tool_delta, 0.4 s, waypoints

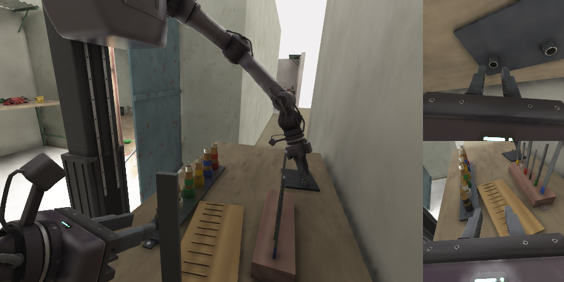R -113 218 274, 47 37 80, 86 0 -50, 38. L 356 331 721, 30 92 -25, 64 0 77, 27. Base. Camera 379, 1 28 96, 100 -2 0

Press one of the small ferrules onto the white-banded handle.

R500500500 L508500521
